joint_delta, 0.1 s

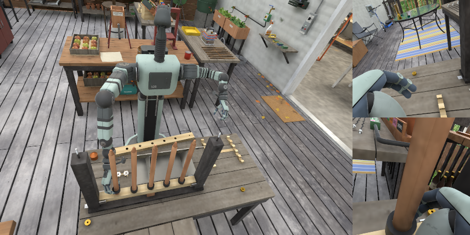R joints 99 23 3 80 -9 28 27, 617 -316 785, 37 42 -83, 75 -66 0, 35, tips 14 14 105, 20 62 105, 5 60 105, -8 36 47. L joints 122 135 77 137 67 4 -53, 302 400 959, 21 -45 -87, -90 -43 0, 53, tips 13 -6 105, 20 -72 105, 5 -72 105, -8 -33 55. Torso joints 746. Base. Camera 1131 -265 1814, -67 29 -68, 26 95 15

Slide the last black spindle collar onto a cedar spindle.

R443494512449494504506485t500515497i499492498m501494499r500500500 L500501500500500500499501t500500500i500500500m500500500r500500499 B500500500
